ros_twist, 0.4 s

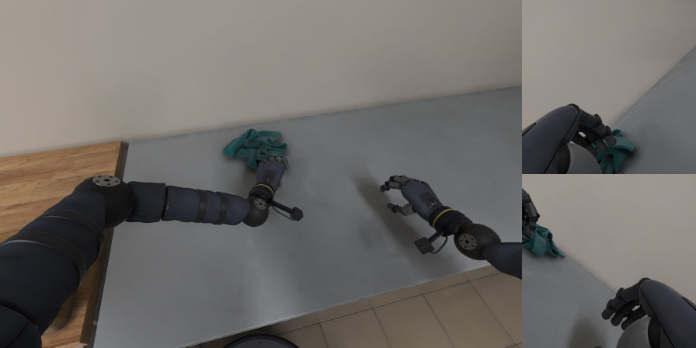R 519 -365 877, 53 19 -83, 78 27 56, 34, tips 15 23 124, 21 71 125, 4 72 125, -13 72 122, -28 74 109. L 623 -62 853, 59 -20 -78, -74 24 -63, 33, tips 15 -23 124, 21 -70 125, 4 -71 125, -12 -71 122, -27 -73 109. Base. Head 0 50. Camera 127 0 1450, 64 0 -77, 0 -100 0

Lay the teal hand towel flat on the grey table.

right_twist: {linear: {x: 0.000, y: 0.000, z: 0.000}, angular: {x: 0.00, y: 0.00, z: 0.00}}
right_gripper: {position: 0.034}
right_thumb: {thumb_x: 0.000, thumb_y: 0.000, thumb_z: 0.000}
right_index: {index_x: 0.000, index_y: 0.000, index_z: 0.000}
right_middle: {middle_x: 0.000, middle_y: 0.000, middle_z: 0.000}
right_ring: {ring_x: 0.000, ring_y: 0.000, ring_z: 0.000}
right_little: {little_x: 0.000, little_y: 0.000, little_z: 0.000}
left_twist: {linear: {x: 0.038, y: -0.027, z: -0.024}, angular: {x: 0.00, y: -0.03, z: 0.15}}
left_gripper: {position: 0.032}
left_thumb: {thumb_x: 0.000, thumb_y: 0.000, thumb_z: 0.000}
left_index: {index_x: 0.000, index_y: 0.000, index_z: 0.000}
left_middle: {middle_x: 0.000, middle_y: 0.000, middle_z: 0.000}
left_ring: {ring_x: 0.000, ring_y: 0.000, ring_z: 0.000}
left_little: {little_x: 0.000, little_y: 0.000, little_z: 0.000}
cmd_vel: {linear: {x: 0.000, y: 0.000}, angular: {z: 0.000}}
head: {pan: 0.00, tilt: 0.00}
